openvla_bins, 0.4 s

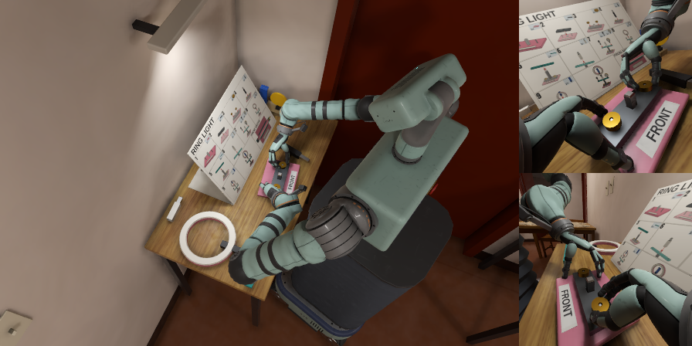R 87 -34 1536, 28 88 39, -89 39 -24, 23, tips 13 21 104, 20 56 105, 5 57 105. L 60 71 1498, 22 13 97, 82 51 -25, 75, tips 15 4 105, 20 -83 106, 9 -84 104. Base. Camera 1364, 1 -49 -87

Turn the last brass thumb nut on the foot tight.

128 128 128 128 130 130 17 129 137 124 128 123 126 128 123 126 128 128 128 128 128 128 234 128 128 128 128 128 128 128 128 128 128 128 128
